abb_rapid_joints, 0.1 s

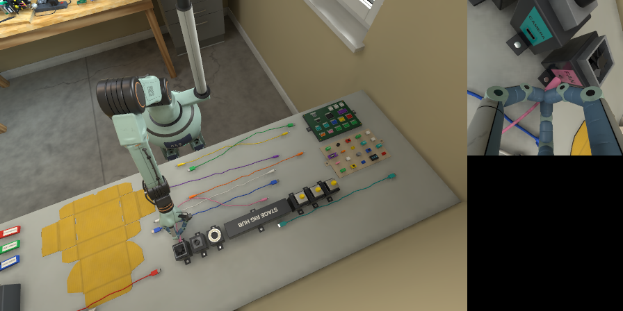R joints 14 31 120 -22 -15 77, 531 -121 34, 57 -7 -82, 30 -91 29, 0, tips 0 -8 134, 6 3 131, -7 6 134. Torso joints 282. Base. Camera 742 89 1019, -42 13 -90, 38 92 -4
MoveAbsJ [14.1,31.2,120.1,-22.3,-14.7,76.6], vmax, fine, tool0;
g_MoveTo 0.0;
Set_thumb [0.0,-8.3,133.7];
Set_index [5.6,3.0,130.9];
Set_middle [-6.7,6.1,134.2];
Set_torso [281.9];
Set_base [0.0,0.0,0.0];

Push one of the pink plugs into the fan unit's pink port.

MoveAbsJ [13.9,31.8,118.7,-22.9,-14.1,77.3], vmax, fine, tool0;
g_MoveTo 13.6;
Set_thumb [0.0,10.6,117.7];
Set_index [-13.4,-8.0,112.0];
Set_middle [16.3,-8.9,109.2];
Set_base [0.0,-0.3,0.0];
